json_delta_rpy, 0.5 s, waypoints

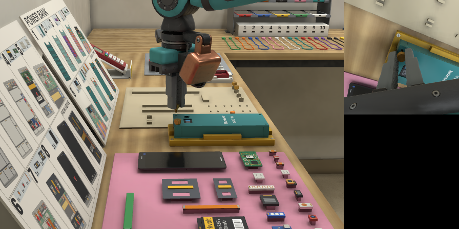R 797 -212 891, 0 0 -100, -66 -75 0, 12. Camera 606 818 1208, 18 -93 -31, -98 -19 1

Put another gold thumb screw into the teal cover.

{"arm": {"position": {"x": -0.1, "y": -1.0, "z": -9.6}, "grip": 0.00}}
